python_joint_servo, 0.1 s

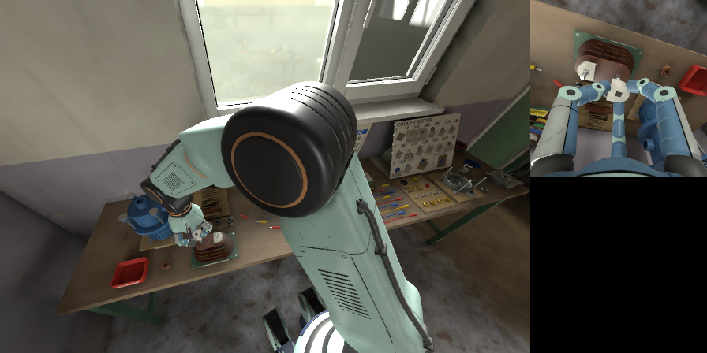R joints -33 21 102 -8 48 -25, 395 262 872, 1 0 -100, 45 89 1, 26, tips 0 -21 146, 18 10 146, -18 11 145. Torso joints 177. Base. Head -26 46. Camera 51 175 1428, 63 -30 -72, -44 -90 0
arm.servo_j([-0.574, 0.370, 1.772, -0.139, 0.837, -0.445])
arm.gripper.move(0.026)
arm.move_thumb(0.000, -0.021, 0.146)
arm.move_index(0.018, 0.010, 0.146)
arm.move_middle(-0.018, 0.011, 0.145)
torso.move(0.177)
base.move(0.000, 0.000, 0.000)
head.move(-0.451, 0.800)

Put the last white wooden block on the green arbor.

arm.servo_j([-0.573, 0.380, 1.765, -0.145, 0.842, -0.450])
arm.gripper.move(0.011)
arm.move_thumb(0.000, -0.006, 0.140)
arm.move_index(0.001, -0.001, 0.136)
arm.move_middle(-0.001, 0.002, 0.137)
